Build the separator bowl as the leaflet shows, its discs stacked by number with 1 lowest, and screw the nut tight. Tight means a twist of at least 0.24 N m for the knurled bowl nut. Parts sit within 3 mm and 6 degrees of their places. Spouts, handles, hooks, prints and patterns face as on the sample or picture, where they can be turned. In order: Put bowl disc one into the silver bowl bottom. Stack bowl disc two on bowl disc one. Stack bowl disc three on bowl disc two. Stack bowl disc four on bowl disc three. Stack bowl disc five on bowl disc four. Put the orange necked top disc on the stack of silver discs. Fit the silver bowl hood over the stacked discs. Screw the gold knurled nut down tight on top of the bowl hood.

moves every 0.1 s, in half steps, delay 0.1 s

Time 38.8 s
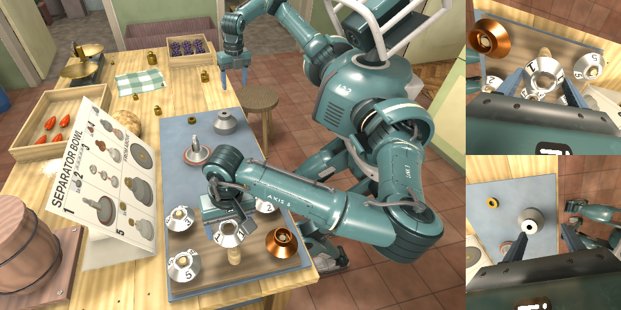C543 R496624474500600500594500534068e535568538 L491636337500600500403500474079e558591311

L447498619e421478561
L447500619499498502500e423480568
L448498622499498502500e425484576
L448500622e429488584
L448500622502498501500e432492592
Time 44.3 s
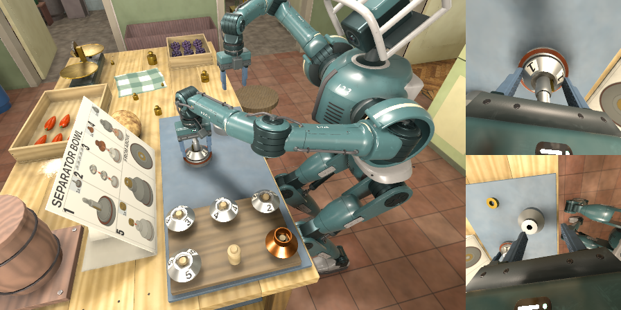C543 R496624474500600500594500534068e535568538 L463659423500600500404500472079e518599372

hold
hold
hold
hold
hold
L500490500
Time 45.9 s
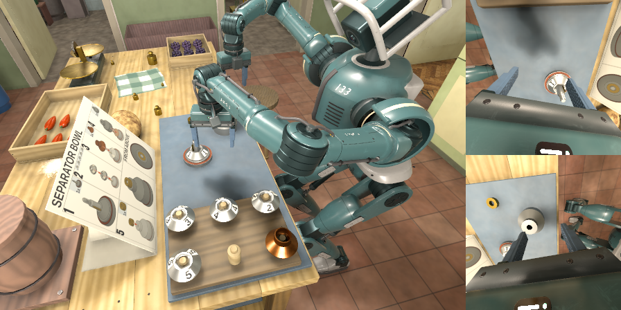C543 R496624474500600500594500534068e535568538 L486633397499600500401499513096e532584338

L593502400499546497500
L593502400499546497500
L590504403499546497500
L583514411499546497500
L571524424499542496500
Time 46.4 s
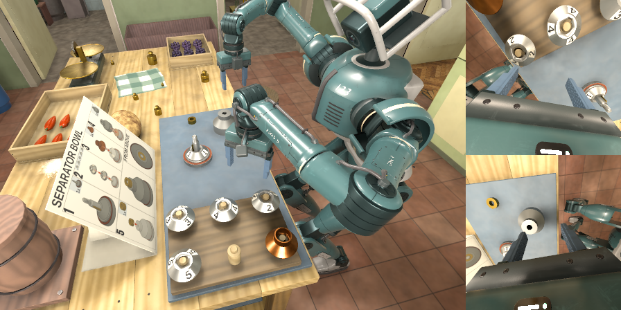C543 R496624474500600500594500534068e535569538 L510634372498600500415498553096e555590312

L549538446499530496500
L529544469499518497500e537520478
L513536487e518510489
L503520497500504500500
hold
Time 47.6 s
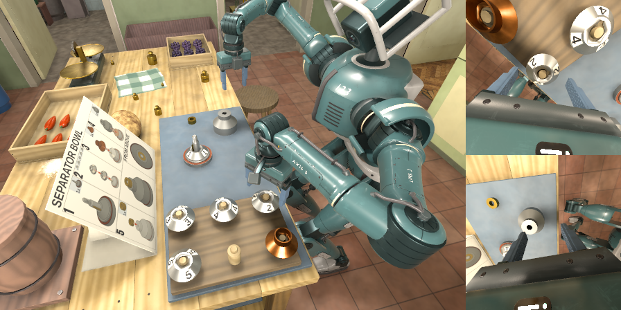C543 R496624474500600500594500534068e535568538 L518645365500600500425500566096e565597306

L502540501
L500532500500500500492
L500520500
L500510500
hold
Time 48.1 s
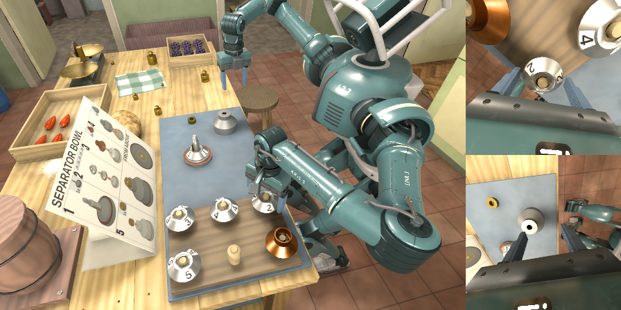C543 R496624474500600500594500534068e535568538 L518653365500600500425500566088e564599306

L500500500
L500500500500500500487
hold
hold
hold
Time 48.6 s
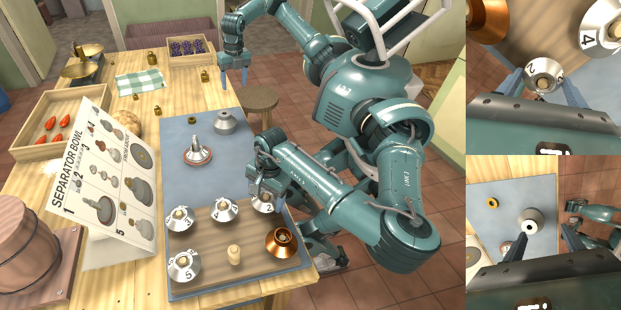C543 R496624474500600500594500534068e535568538 L518653365500600500425500566079e565599306

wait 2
L500490500
L499478502500498500500
L496452505500490500500
L490432511500484500500
L471432531500474500500e462458526
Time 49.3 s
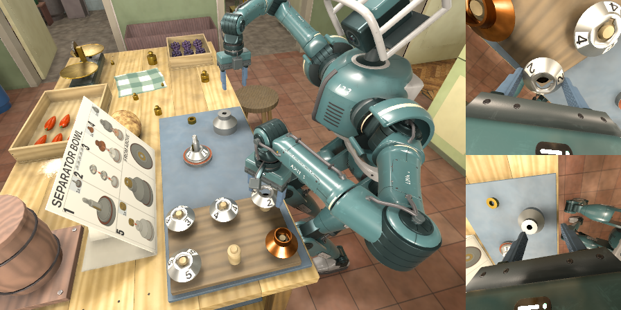C543 R496624474500600500594500534068e535568538 L517644366500600500421500561079e563596307

L449446553500466500500e435456544
L430468574499464502500
L420488585499464502500
L416498590499462502500
L414502590501462503500
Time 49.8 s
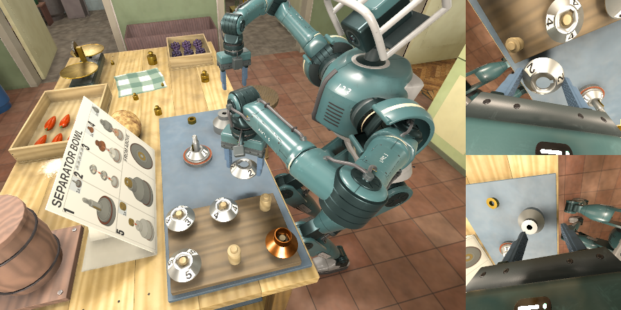C543 R496624474500600500594500534068e535568538 L499636385500600500405501532079e541588324

L414502590501462503500e429486595
L414502590501462503500e435488603
L412500591501462503500e443492610
L414500590501464503500
L418500585499464502500
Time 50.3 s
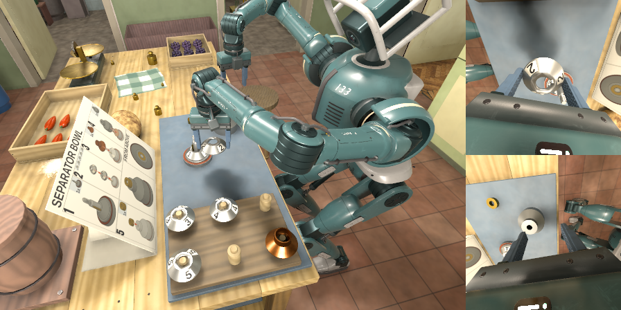C543 R496624474500600500594500534068e535568538 L476636409501600500400501497079e525585353

L427500577499464502500
L445502558501472503500
L463502536501480503500
L480504517
L492508504499496502500
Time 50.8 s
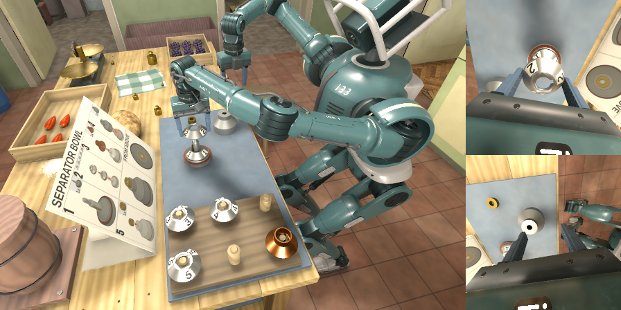C543 R496624474500600500594500534068e535568538 L463637423500600500403500475079e520588375

hold
hold
L500500500
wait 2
L501512498
L501528496
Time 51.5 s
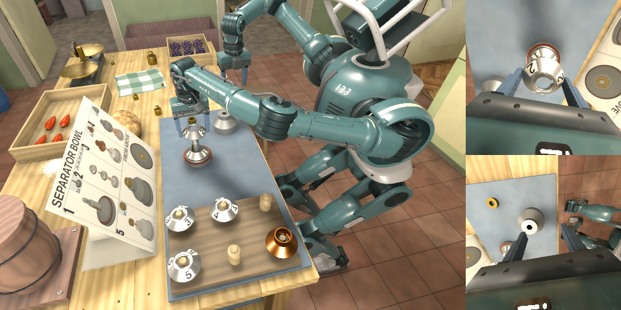C543 R496624474500600500594500534068e535568538 L463638423499600500403499474079e520589374

L499548496
L499560497
L501560498e496522492
L500550500
L500538500
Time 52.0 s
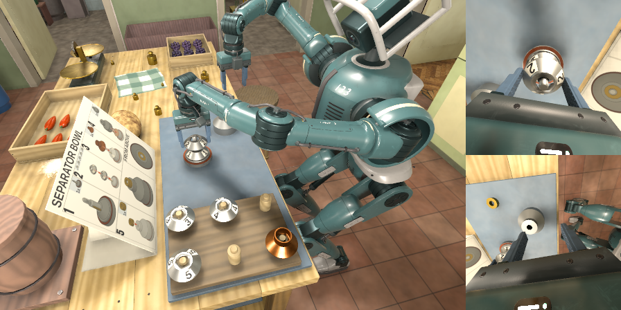C543 R496624474500600500594500534068e535569538 L463651422500600500403500474079e519595372

L500534500
L500526500
L500516500
hold
L500502500
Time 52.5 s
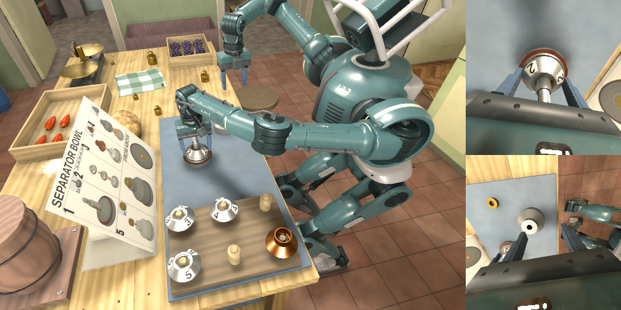C543 R496624474500600500594500534068e535569538 L463658422500600500403500474079e518598371

hold
hold
L500500500500500500517
hold
hold
hold
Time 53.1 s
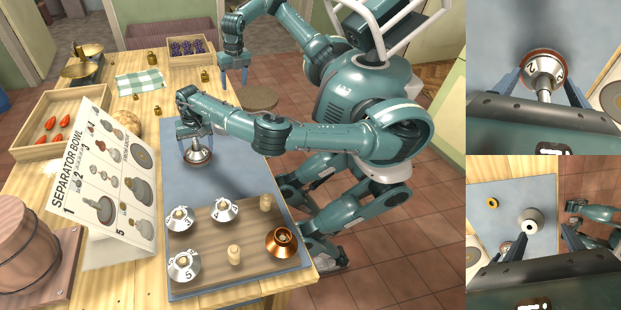C543 R496624474500600500594500534068e535569538 L463658422500600500403500474095e518598371

hold
hold
L500490500
L501478498
L501452496
L501428492
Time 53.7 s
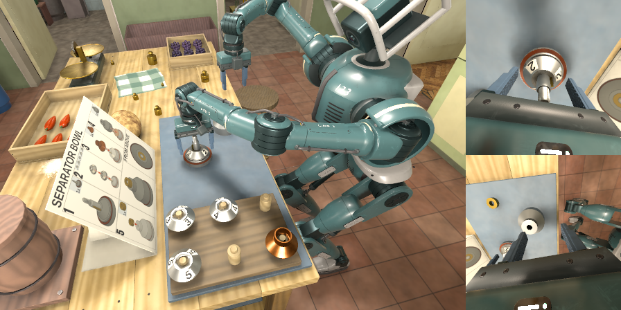C543 R496624474500600500594500534068e535569538 L463653422500600500403500474096e519596371

L498414468500502500500
L496414440501506498500e516452463
L496432410501508498500
L495452391500510500500
L494476382500510500500
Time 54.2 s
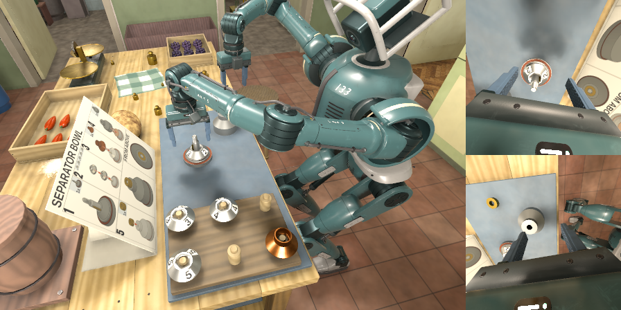C543 R496624474500600500594500534068e535568538 L462634404500600500402500480096e523586359

L494492382500512500500
L494502382501512498500
L495502381499510497500e523504442
L494500382500510500500e523498449
L493500384500512500500
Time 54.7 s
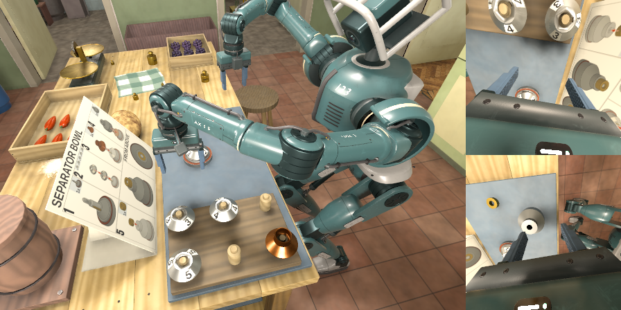C543 R496624474500600500594500534068e535568538 L460633372500600500401500490096e529587342

L494510395500510500500
L495520412500508500500
L496534440500508500500
L497542463
L499534485498502499500
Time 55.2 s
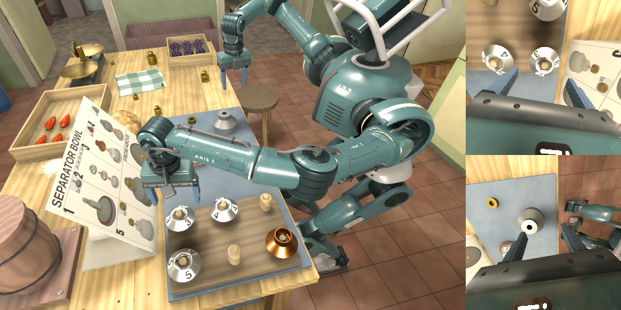C543 R496624474500600500594500534068e535568538 L459640351500600501400500498096e532592334

L499518496
hold
hold
L500500500
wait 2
L499508502
L499518502
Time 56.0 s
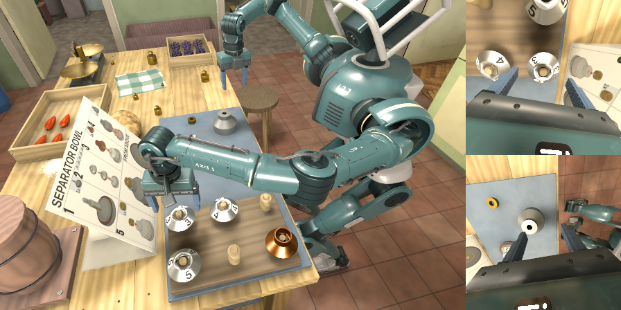C543 R496624474500600500594500534068e535568538 L459642351500600500400500498096e532593334

L499532502
L499540502
L498540499e499514497
L498532499500500500492e501510498
L500520500e501506498
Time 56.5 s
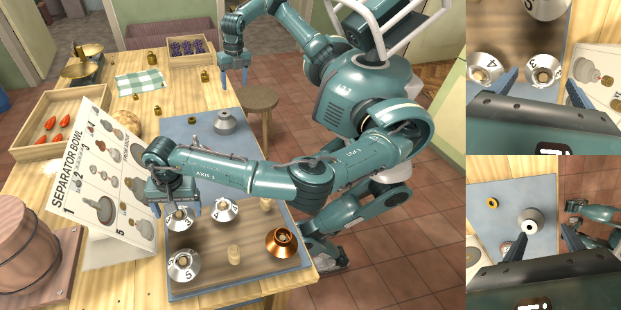C543 R496624474500600500594500534068e535568538 L459651351500600500400500498095e532597333

L500512500e500502500
hold
hold
hold
L500500500500500500487
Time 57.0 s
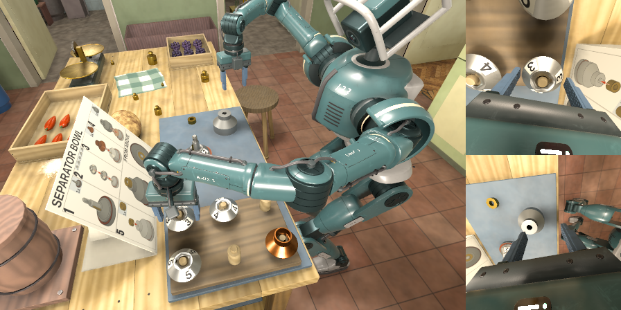C543 R496624474500600500594500534068e535568538 L459653351500600500400500498088e532597333

hold
hold
hold
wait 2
L502490501
L502478501
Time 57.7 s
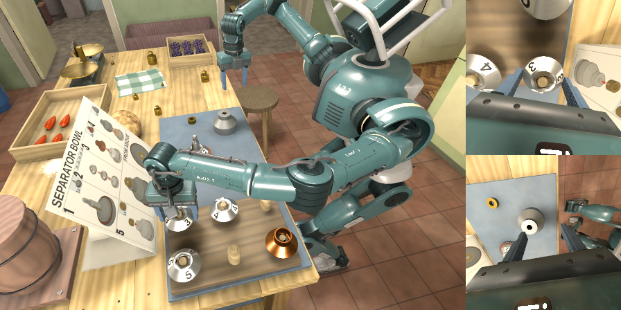C543 R496624474500600500594500534068e535568538 L459652351500600500400500498079e532597333

L501452504500496500500
L501432517500494500500
L502430547500492500500
L504446579500488500500
L505470607500488500500e483476541
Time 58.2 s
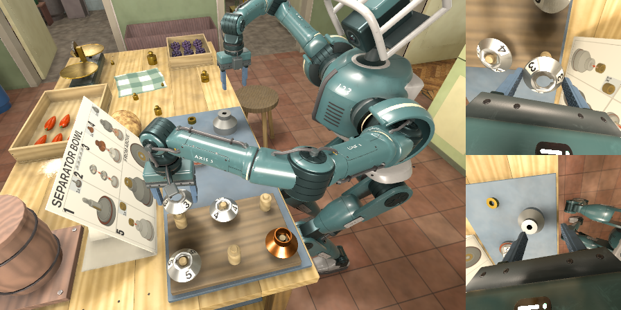C543 R496624474500600500594500534068e535568538 L459638361500600500400500491079e530591337

L508488625500488500500
L507498633500488500500
L507502635500488500500
L507502635500486500500e475492578
L505500632499486502500
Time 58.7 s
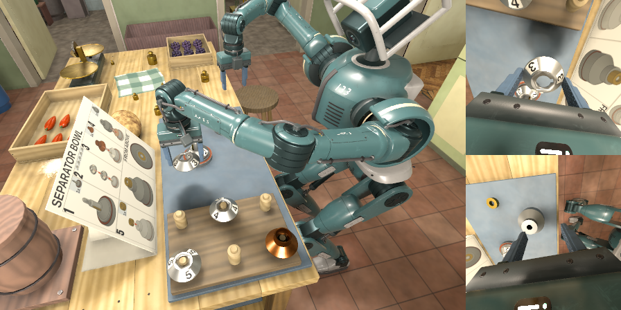C543 R496624474500600500594500534068e535568538 L461636396500600500402500480079e524588354

L506498624499488502500
L505500613502490501500
L504500583502490501500
L503502556
L502504526500496500500
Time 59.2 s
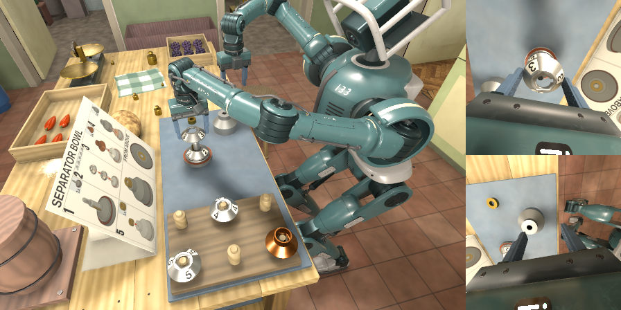C543 R496624474500600500594500534068e535568538 L463636422500600500404500471079e520588373

L499508510500498500500
hold
hold
hold
L501512498
L501526498
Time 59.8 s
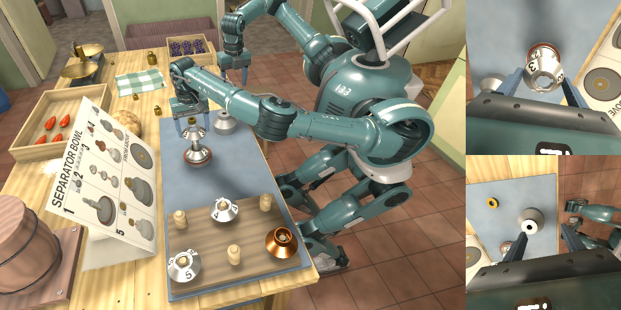C543 R496624474500600500594500534068e535568538 L463637423500600500405500470079e520589374

L499546497e499514489
L499556497
L500556500
L500548500
L500540500
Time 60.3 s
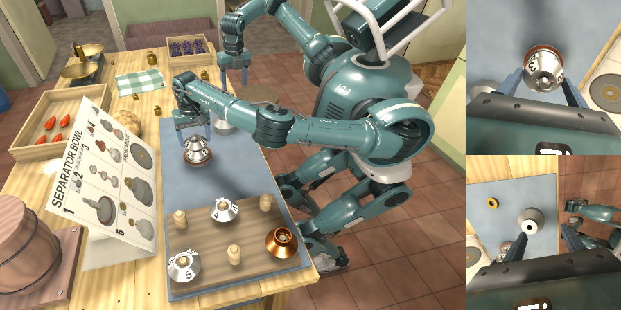C543 R496624474500600500594500534068e535568538 L463650423500600500405500470079e519595373

L500532500
L500524500
L498514499
L500508500
hold
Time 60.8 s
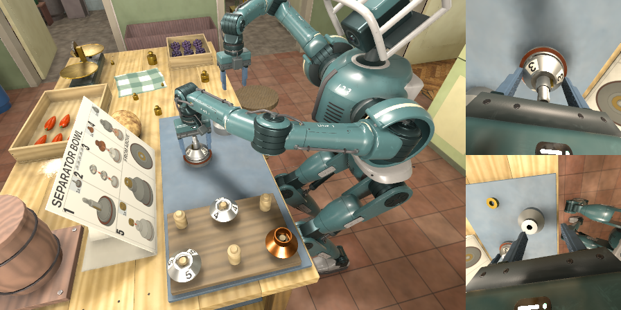C543 R496624474500600500594500534068e535568538 L463657422500600500405500470079e518598372

L500500500
hold
L500500500500500500517
hold
hold
hold
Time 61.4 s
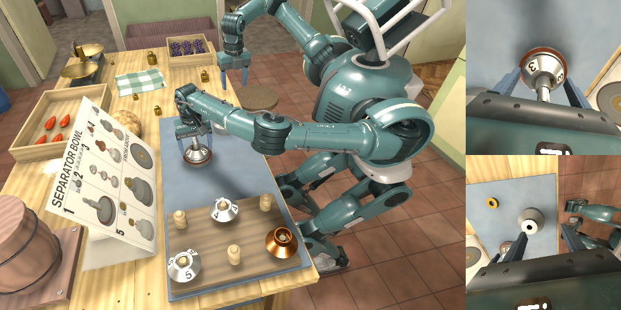C543 R496624474500600500594500534068e535568538 L463657423500600500405500470095e518598372

hold
hold
L500490500
L500478500
L501452498
L504430493
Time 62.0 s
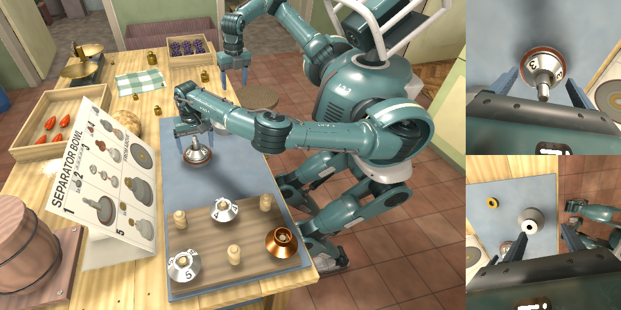C543 R496624474500600500594500534068e535568538 L463652422500600500405500470096e519596372

L512414470e514448471
L522416444
L531436418
L538460401
L542480392
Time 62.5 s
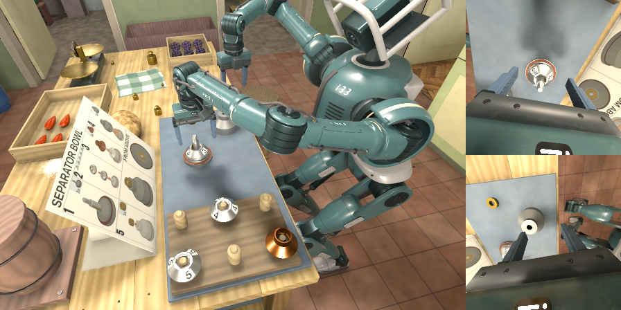C543 R496624474500600500594500534068e535569538 L469634406499600500405500470096e524585355

L544494390e545494395
L544500390e551498401
L544502390e555504409
L542502390e559510414
L541504393e561512423
